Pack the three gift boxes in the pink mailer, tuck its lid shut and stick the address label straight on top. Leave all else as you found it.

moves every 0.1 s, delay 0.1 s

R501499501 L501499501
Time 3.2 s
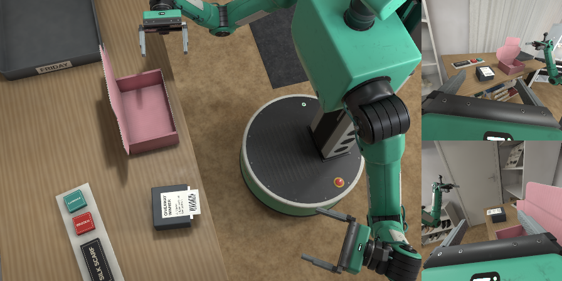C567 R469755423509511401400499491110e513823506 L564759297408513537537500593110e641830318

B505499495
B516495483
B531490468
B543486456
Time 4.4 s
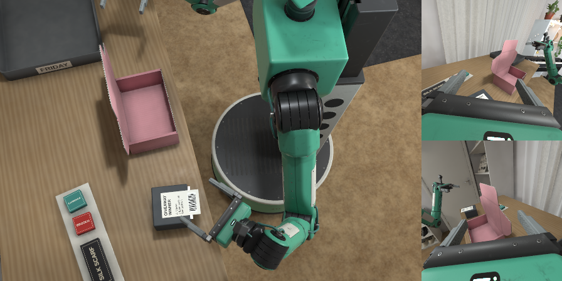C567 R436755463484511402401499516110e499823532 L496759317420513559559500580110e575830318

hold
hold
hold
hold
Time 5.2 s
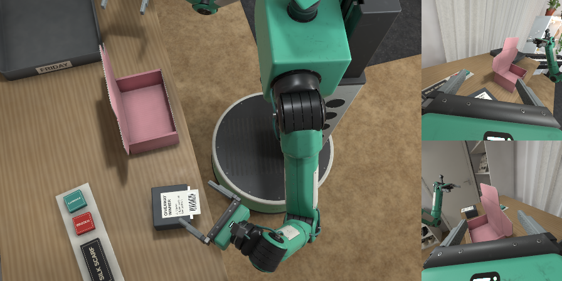C567 R436755463484511402401499516110e499823532 L491761315423520560561501579105e575827313

L468521489486505490500
L466522488486505489500
L466522487486505489495
L466522487485505489500
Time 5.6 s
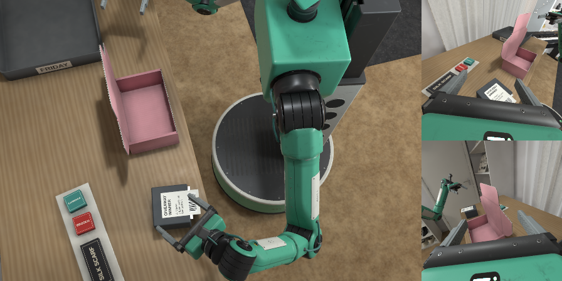C567 R435755462484511402401499516110e499823532 L476771310433544560568506573100e571816300

L466522487485505489497
L466521487485505489500
L466521487485505489500
L466520486485505489500
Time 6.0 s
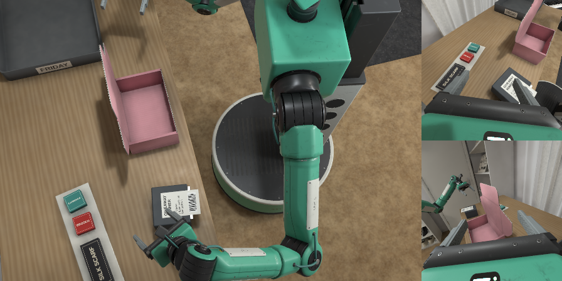C567 R435755462484511402401499516110e499823532 L461781304447566553576509565097e565798287

L467520486485505489495e475451476
L470518487486505490500e473457482
L473517487488504491500e470468490
L474516487488503492497e464483498
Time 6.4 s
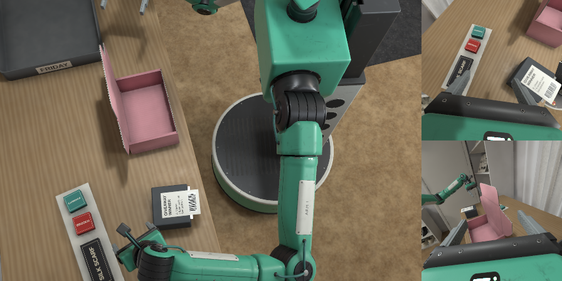C567 R435755462484511402401499516110e499823532 L448790298463583542582508557092e554780279

L473515487488504492500e455499507
L471516487487505491497e449506513
L468517487486505490500e446505517
L467518487486505490500
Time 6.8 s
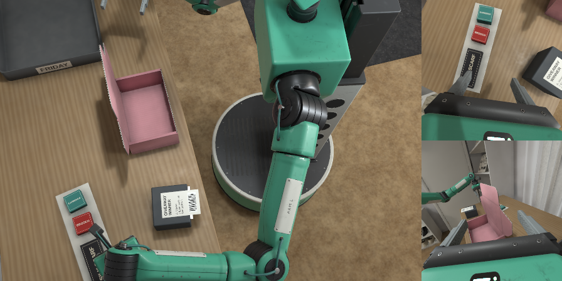C567 R435755462484511402401499516110e498823532 L435798291478593528587506549086e534781283

L466518487485505490500
L468516487485505490496
L474512489488504492500
L481508493491503494500
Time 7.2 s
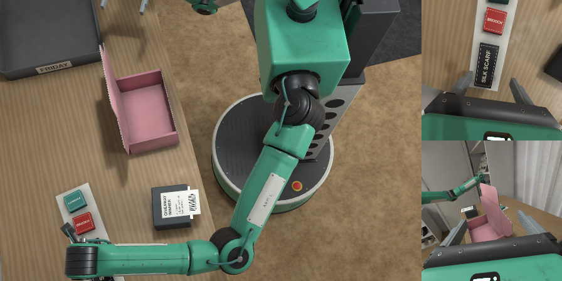C567 R435755462484511402401499516110e499823532 L422805285494599511591501542082e514778291

L490504497495502497500
hold
hold
hold
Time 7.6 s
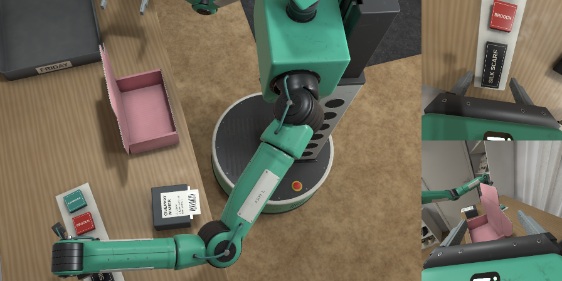C567 R436755462484511402401499516110e499823532 L419807284497600507591500540082e510777293

hold
hold
L501497502
L501497503
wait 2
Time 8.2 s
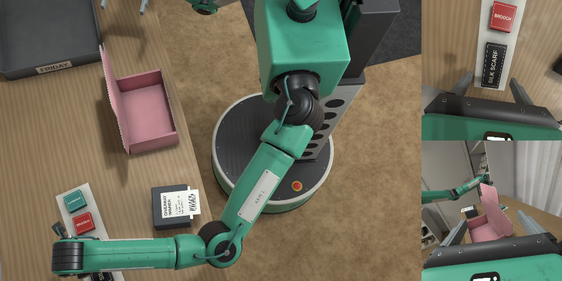C567 R435755462484511402401499516110e499823532 L419806285497600507591500541082e510777293

hold
L501498501
Le501490496
Le504481491
Le504479491
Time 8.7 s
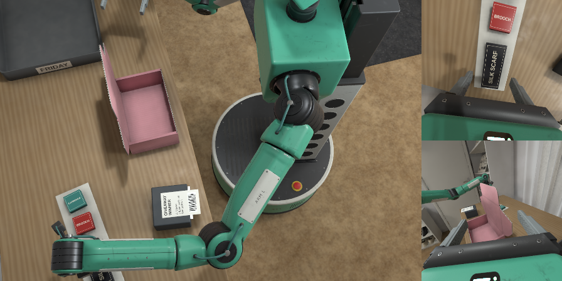C567 R435755462484511402401499516110e499823532 L419806285497600506591500540082e511773291

Le503480493
Le502480494
L501499501e501481495
Le502479495
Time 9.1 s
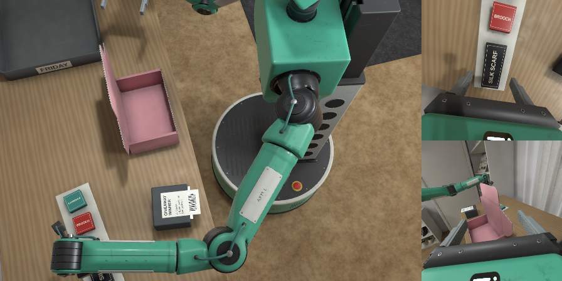C567 R435755462484511402401499516110e499823532 L419806285497600506591500541082e513764287

Le501479496
Le499483498
Le499483499
Le500480499
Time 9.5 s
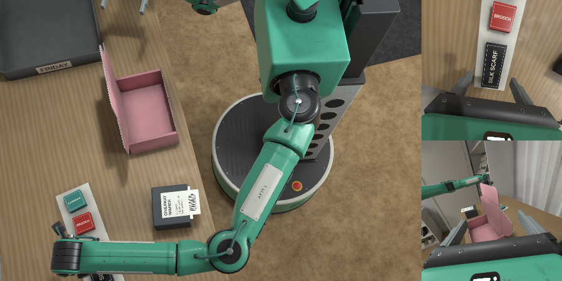C567 R435755462484511402401499516110e499823532 L419806285497600506591500540082e514756286

Le497482500
Le497488501
L501499501
hold
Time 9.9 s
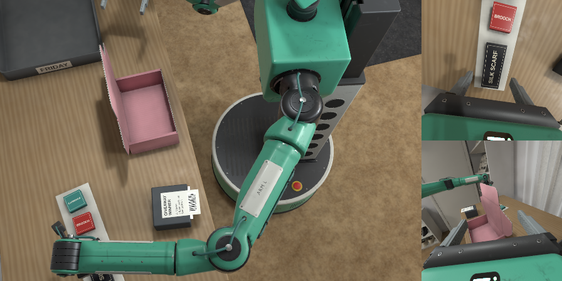C567 R436755462484511402401499516110e499823532 L419806285497600506591500541082e514750285

hold
L501500501
L502508502500499500500
L502517502500497500500
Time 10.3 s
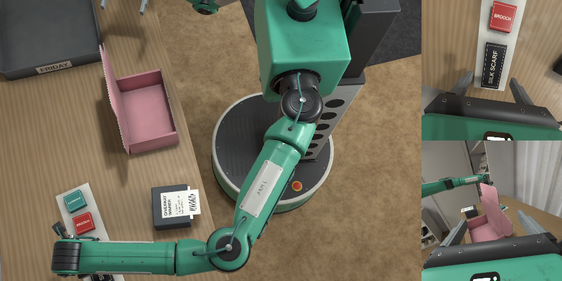C567 R435755462484511402401499516110e499823532 L419808285497600506591500541082e515751285

L502524502500497500500
L502527503500497500500
L502525503
L501521502
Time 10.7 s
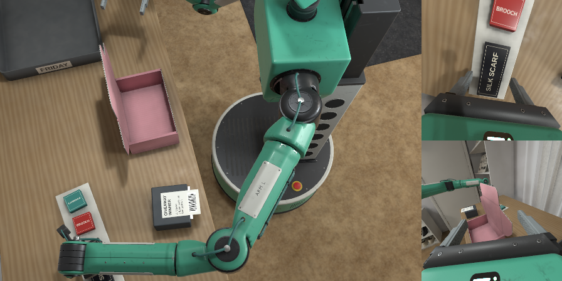C567 R435755462484511402401499516110e499823532 L420819285497600506589500545082e515755285

L501517501
L501514501
L501508501
hold
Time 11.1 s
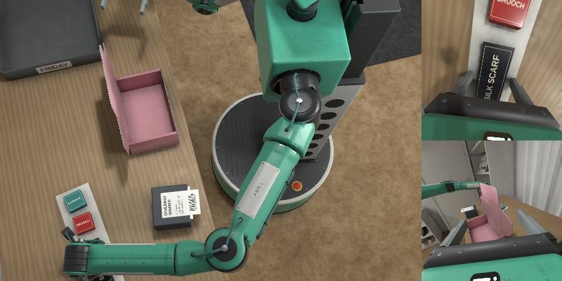C567 R435755462484511402401499516110e499823532 L420826286497600506589500545082e514757286

hold
L501498501500499500465
hold
hold
hold
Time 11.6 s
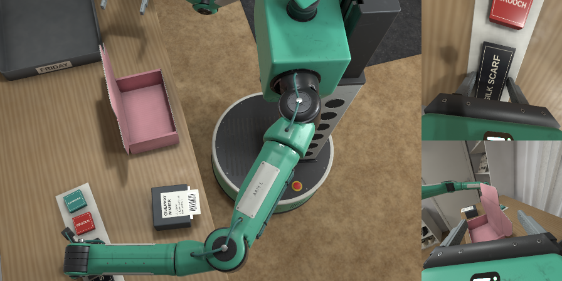C567 R435755462484511402401499516110e499823532 L420826286497600507589500546057e514757286

hold
hold
L502488502
L504476505500501501500
L510467515e510486493
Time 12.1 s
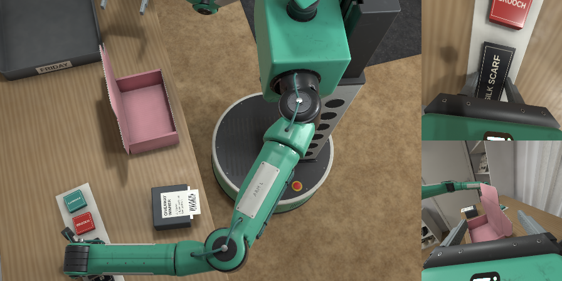C567 R435755462484511402401499516110e499823532 L420823286497600506589500545056e515756285

L519467526500502500500
L525473535
L529481541500502499500
L531486544500502499500
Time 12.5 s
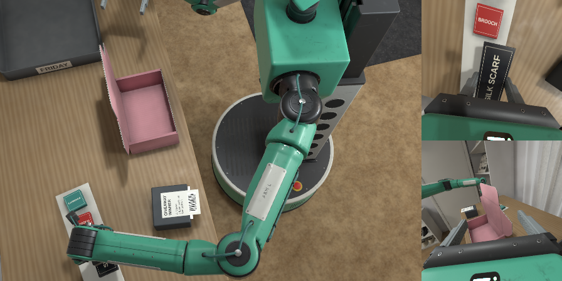C567 R436755463484511402401499516110e498823532 L428811297496600506590501543056e524751281

L532486545501502499500
L532486545501502500500
L532486545501502500500
L532487545501502499500
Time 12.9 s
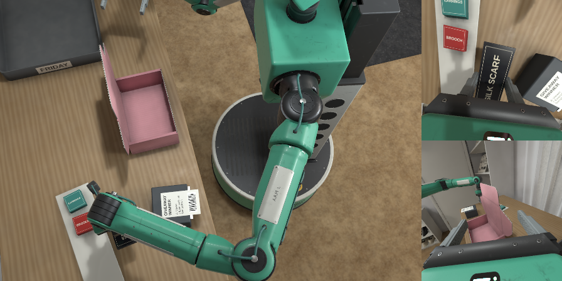C567 R435755462484511402401499516110e498823532 L441806316496600506591501541056e531750278

L531487546500502499500e502495499
L530488546500502499500e497495501
L529489547501503499500e494497502
L528491548e490499503
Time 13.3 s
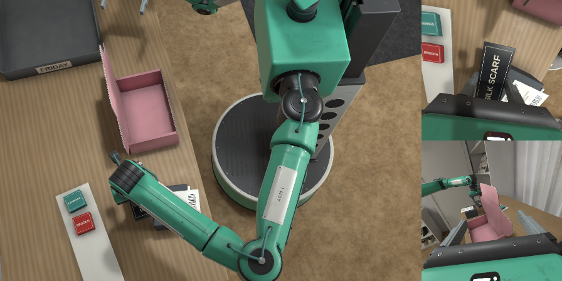C567 R436755463484511402401499516110e499823532 L454801335497600506593500538056e531748278

L526492549500502500500e483498506
L523494551500502500500
L519495553501503500500
L512498554501503499500
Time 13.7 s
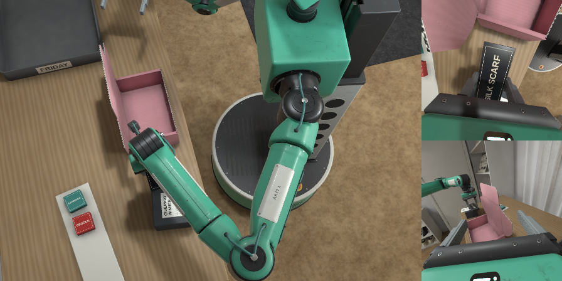C567 R436755463484511402401499516110e499823532 L464798356497600506594501535056e522748281

L505500554
L498502554500502500500e451499529
L492503553500503500500e451498534
L489503553501503500500
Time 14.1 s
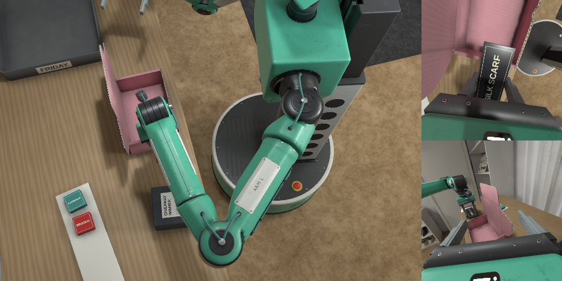C567 R435755463484511402401499516110e499823532 L464799379498600506595500531056e502748293

L488504552501502500500
L488504550500502501500
L488503547500502501500
L491502537
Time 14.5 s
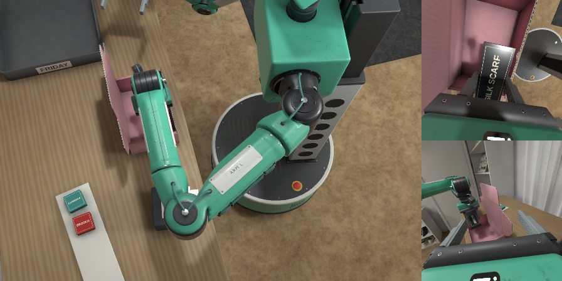C567 R435755463484511402401499516110e499823532 L459801401498600506596500528056e484749311

L495502525501501500500
L498501512
L500499503
L501498500500500501500
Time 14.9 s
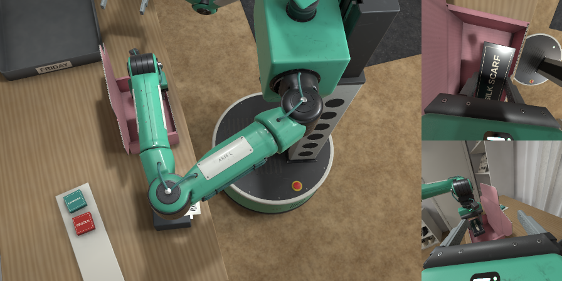C567 R435755463484511402401499516110e499823532 L456801411499600507596500527056e480750317

hold
L501501499
L501509499e500503501
L501518499e500506501
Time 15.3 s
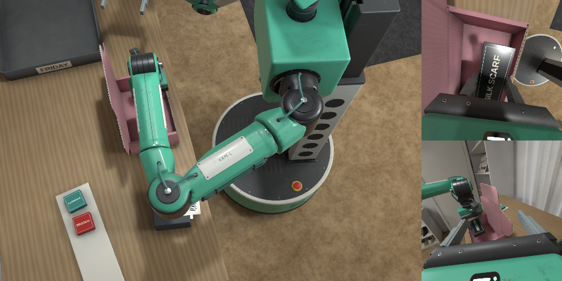C567 R435755463484511402401499516110e499823532 L456802411498600507596500527056e480750316

L501527500
L501533500
L501530500
L501524499
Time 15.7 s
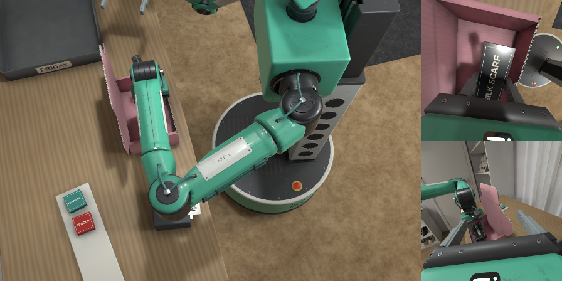C567 R435755463484511402401499516110e499823532 L456815411498600506596500527056e480757317

L501519500
L501518500
L501516500
L500513500500500500510
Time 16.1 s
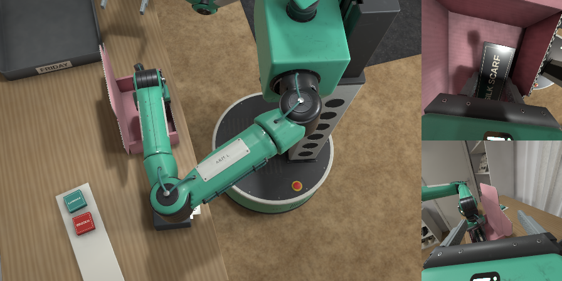C567 R435755463484511402401499516110e499823532 L456823411498600507596500527056e480761317

L501508500500500500507
hold
hold
hold
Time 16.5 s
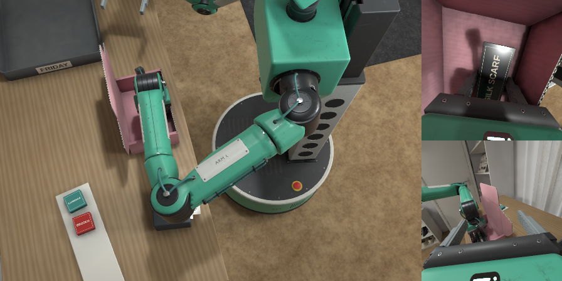C567 R435755463484511402401499516110e499823532 L456826411498600507596500527063e481762317

hold
hold
L501499499
L501499498
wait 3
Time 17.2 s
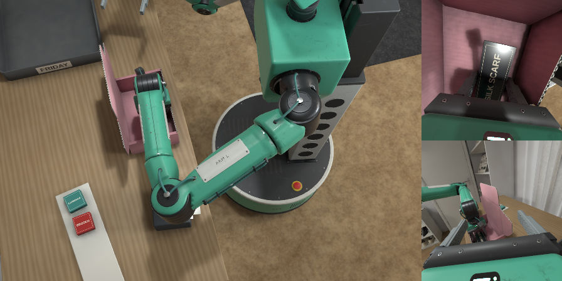C567 R435755463484511402401499516110e499823532 L456826410498600507596500527063e481762317

L501490499
L501478499
L501467499501500500500
L502460499502499500500
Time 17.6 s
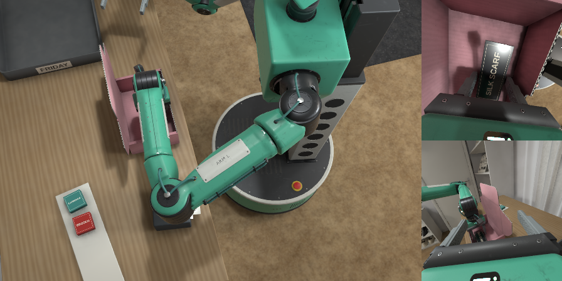C567 R435755463484511402401499516110e499823532 L456818410498600507596500527063e481758316

L503454495502499501500e504477491
L504453489503498502505e509476486
L507463476506497503500e524484468
L510476463509496503505
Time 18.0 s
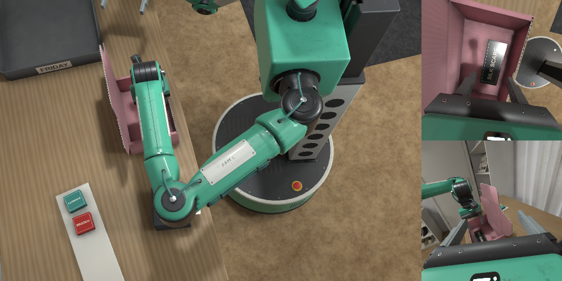C567 R435755463484511402401499516110e499823532 L458800405494599513595502530068e486749308

L512486453510495504500
L513492451511495504504
L512496451511495504500
L507497451510495504503
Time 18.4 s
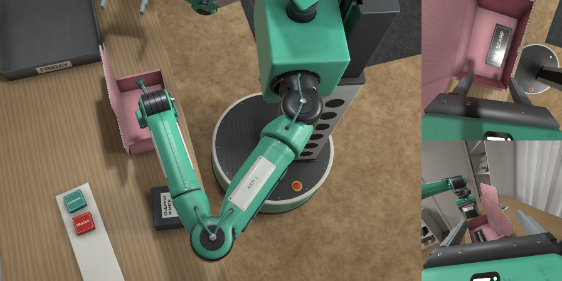C567 R436755463484511402401499516110e498823532 L463796384487595528593502537076e512751286

L498499451509496504500
L488501453508496503500
L475502457507496503500e532497489
L466504462506497503500
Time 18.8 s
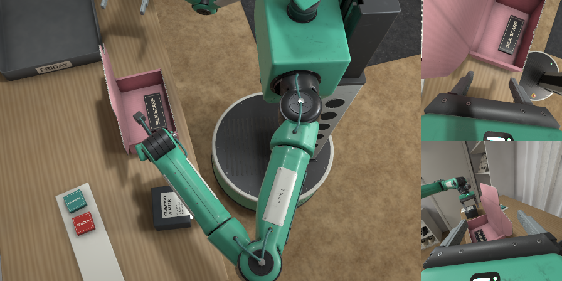C567 R436755462484511402401499516110e498823532 L458796364480590539590501543079e534752277

L460506468504498502500
L457507472503498501500
L455506475503498502500
L455506475503498502500
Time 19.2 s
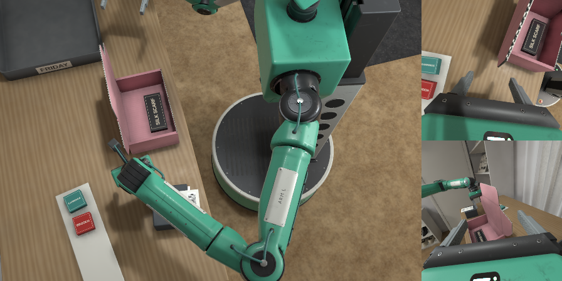C567 R435755462484511402401499516110e499823532 L439799350477587544589501546079e532753278

L456506475502499502500
L456506475502499502500
L455506475502498501500
L456506475502498501500e471506514
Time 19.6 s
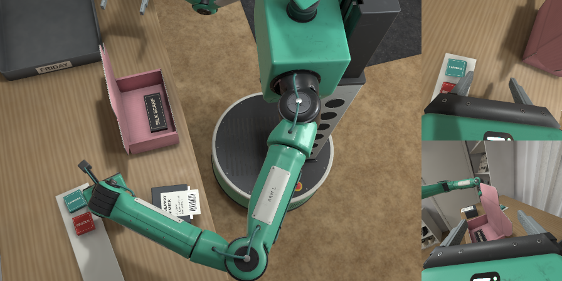C567 R435755462484511402401499516110e499823532 L420803339475585547588500547079e522757282

L457506476502498502500e471505515
L460505478502498502500e472504516
L469504483502499501500e477505515
L479502489501499501500
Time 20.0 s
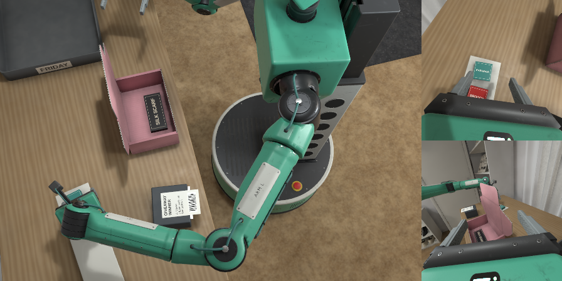C567 R435755462484511402401499516110e499823532 L403805329473582550587500549079e511759288

L490501496
L498499500
hold
hold
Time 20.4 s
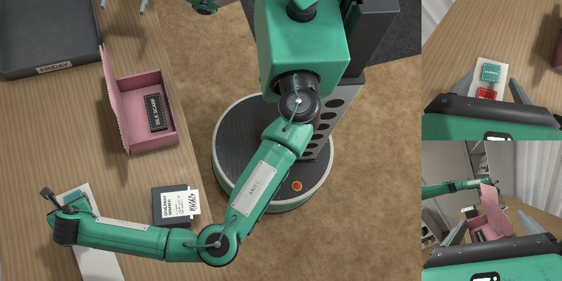C567 R436755462484511402401499516110e499823532 L400806328472582550587500549079e509759289

hold
hold
hold
L501498502
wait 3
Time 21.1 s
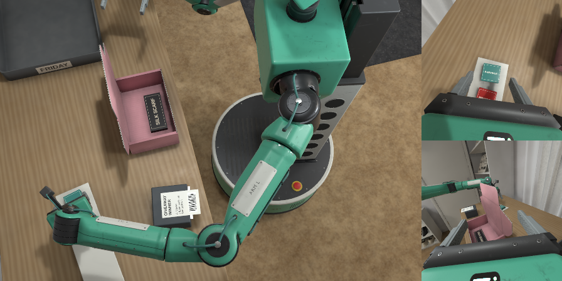C567 R435755462484511402401499516110e499823532 L400806328472582550587500550079e509759289

L499507505
L498516510
L497523512
L497524512
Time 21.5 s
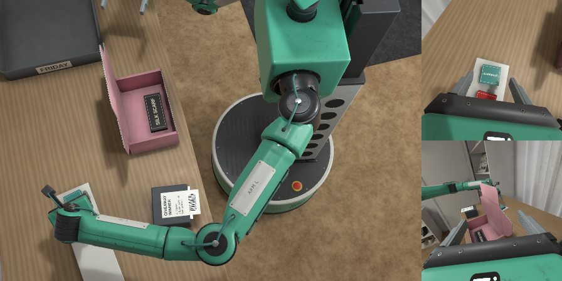C567 R435755462484511402401499516110e499823532 L399812331472582550587500549079e507762291

L498523510
L499519507
L499517505
L499514504
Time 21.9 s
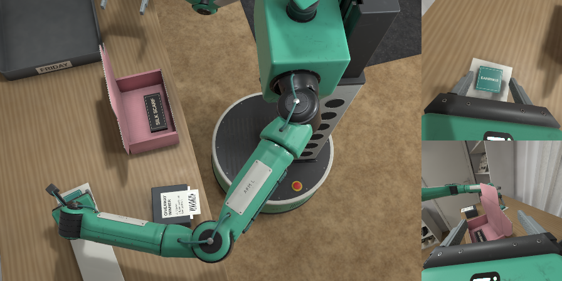C567 R435755462484511402401499516110e499823532 L398822334472582550587500550079e505766293

L500508503
hold
hold
L501498500500500500465
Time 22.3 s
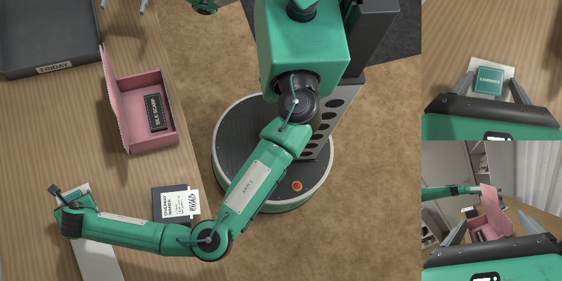C567 R435755463484511402401499516110e499823532 L397824335472582550587500550079e505767293

hold
hold
hold
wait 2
L502487501500499500500
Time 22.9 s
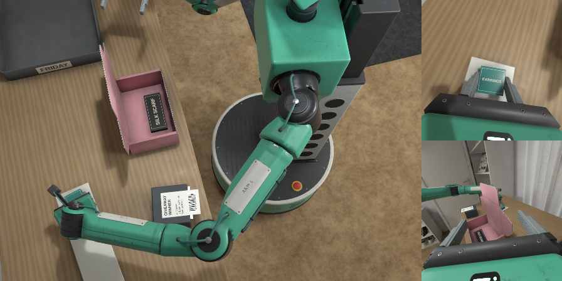C567 R435755463484511402401499516110e499823532 L397824334472582550587500549053e505767293

L505475501500496500500
L516467502500492501500
L530466503500490501500
L542472504500489500500
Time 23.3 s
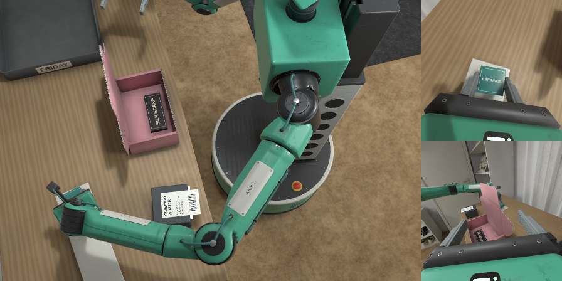C567 R435755463484511402401499516110e499823532 L402814335467582547582501557053e514761287

L549480506501488500500
L551485506501487500500
L552486506501487499500
L552485506501488499500
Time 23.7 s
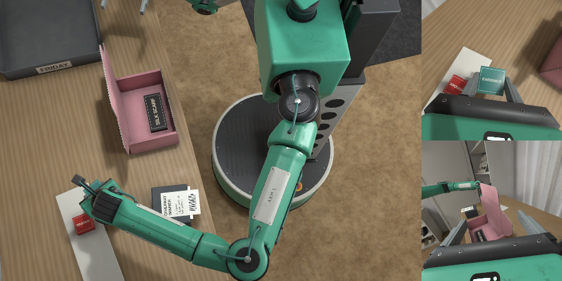C567 R436755462484511402401499516110e499823532 L422806337458582540570501571053e534756277

L553485507501488499500
L552486510500487500500
L550487515500486500500
L545488524500486499500
